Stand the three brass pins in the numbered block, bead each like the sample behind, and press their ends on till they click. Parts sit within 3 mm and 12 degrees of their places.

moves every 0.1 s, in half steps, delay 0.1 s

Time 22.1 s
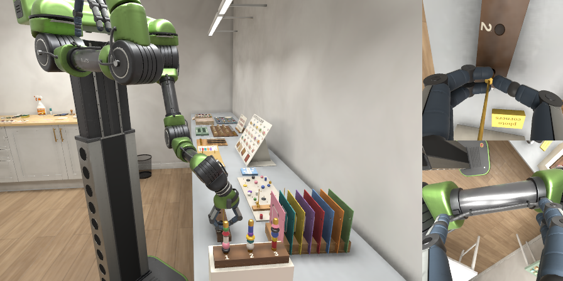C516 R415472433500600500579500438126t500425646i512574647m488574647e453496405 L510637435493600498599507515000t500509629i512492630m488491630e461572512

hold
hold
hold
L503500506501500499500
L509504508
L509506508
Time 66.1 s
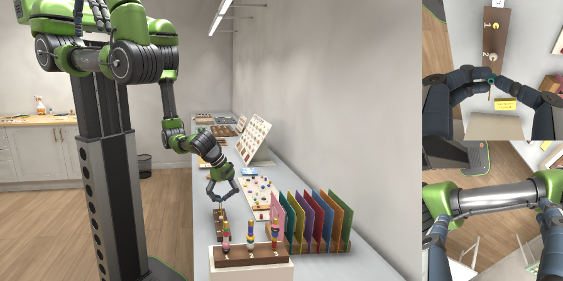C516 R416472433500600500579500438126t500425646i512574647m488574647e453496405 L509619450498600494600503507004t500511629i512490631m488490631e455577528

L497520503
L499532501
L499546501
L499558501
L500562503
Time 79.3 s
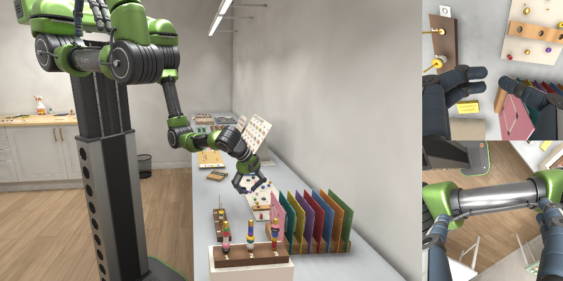C516 R416471433500600500579500438126t500425646i512574647m488574647e453496405 L538615457505600504599494514016t500517629i512485630m488484630e465574521

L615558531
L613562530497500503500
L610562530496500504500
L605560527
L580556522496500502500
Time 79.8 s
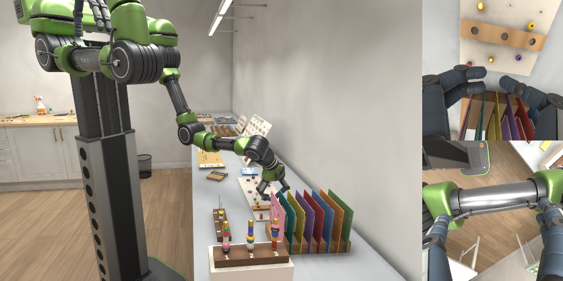C516 R416471433500600500579500438126t500425646i512574647m488574647e453496405 L563627464501600502599498515017t500518630i512484630m488484631e479568517

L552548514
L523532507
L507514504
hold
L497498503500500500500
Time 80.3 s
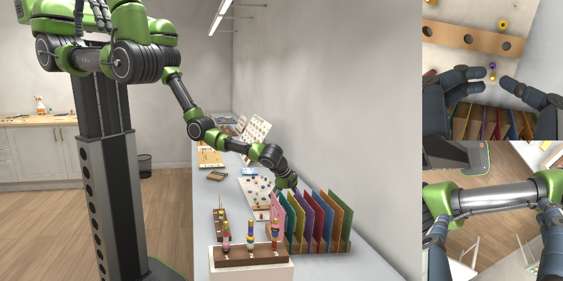C516 R416471433500600500579500438126t500425646i512574647m488574647e453496405 L574636467500600500599500515017t500518630i512484630m488484631e488563515

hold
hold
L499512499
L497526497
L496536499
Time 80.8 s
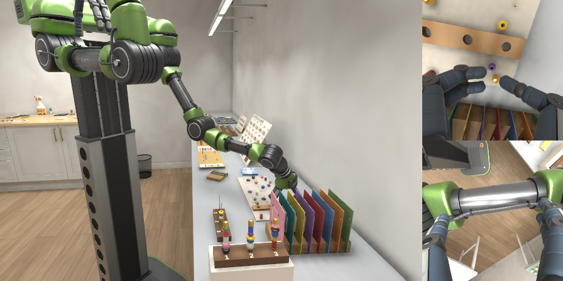C516 R416471433500600500579500438126t500425646i512574647m488574647e453496405 L574637467500600500599500515017t500518630i512484630m488484631e488563515

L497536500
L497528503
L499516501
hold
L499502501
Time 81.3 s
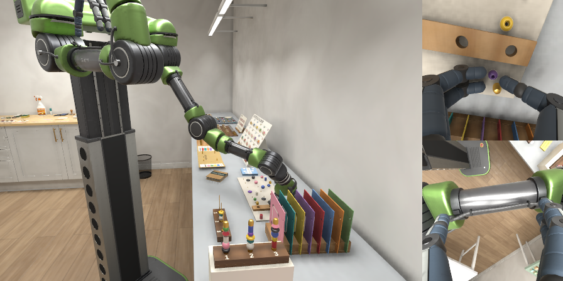C516 R416471433500600500579500438126t500425646i512574647m488574647e453496405 L574644467500600500599500515017t500518630i512484630m488484631e490562514

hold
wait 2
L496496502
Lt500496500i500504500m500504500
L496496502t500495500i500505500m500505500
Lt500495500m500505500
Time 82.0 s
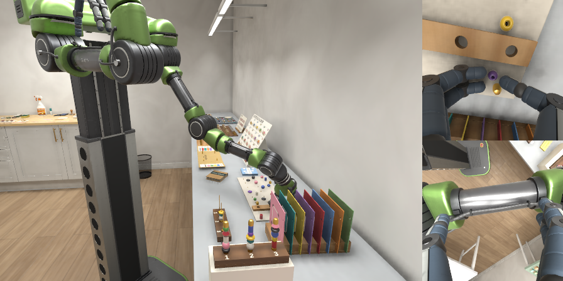C516 R416471433500600500579500438126t500425646i512574647m488574647e453496405 L574644467500600500599500515014t500516630i512485631m488485631e490562514

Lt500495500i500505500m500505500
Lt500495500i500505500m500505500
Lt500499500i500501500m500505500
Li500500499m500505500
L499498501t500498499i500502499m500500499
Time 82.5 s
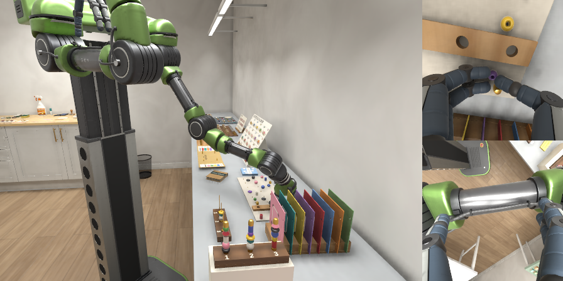C516 R415471433500600500579500438126t500425646i512574647m488574647e453496405 L574644467500600500599500515004t500511630i512489632m488492631e490562514

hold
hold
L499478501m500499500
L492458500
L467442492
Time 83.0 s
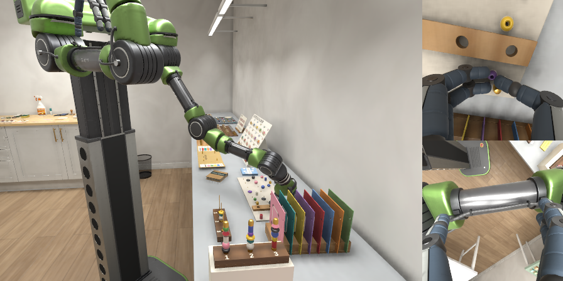C516 R416471433500600500579500438126t500425646i512574647m488574647e453496405 L574643467500600500599500515004t500510630i512488632m488492630e490562514

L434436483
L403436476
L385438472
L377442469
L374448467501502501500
